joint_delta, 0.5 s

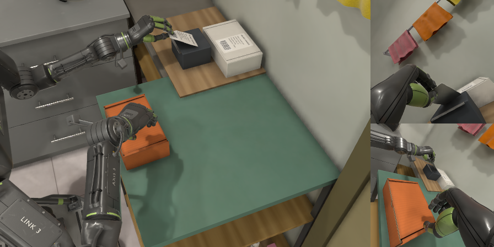R joints 61 56 -72 132 48 -50 34, 406 -74 900, 16 19 -97, 65 71 25, 29, tips 15 25 124, 21 70 126, 4 69 125, -12 70 122, -27 72 109. L joints 12 16 -1 94 -19 -4 36, 632 287 901, 90 0 -43, -43 0 -90, 0, tips 15 -43 123, 21 -53 125, 4 -54 125, -12 -48 121, -28 -50 109. Torso joints 370. Base. Camera 295 -752 1728, 22 60 -77, 93 -37 -1

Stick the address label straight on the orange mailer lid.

R499501498497503504494501t500500500i500500500m500500500r500500500l500500500 L442451455696442335499500t501490496i499508497m500503498r500500500l500500500 T501 B500500500
